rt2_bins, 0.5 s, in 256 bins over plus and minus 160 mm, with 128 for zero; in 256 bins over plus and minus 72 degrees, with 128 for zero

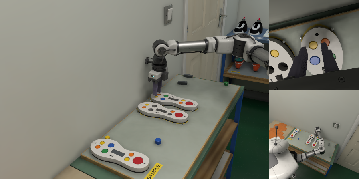R 794 188 69, 9 4 -100, 41 -91 0, 28. Base. Camera -97 833 623, 78 -45 -44, -53 -85 -5

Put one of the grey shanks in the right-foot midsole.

0 107 60 136 125 133 65 177 128 128 128
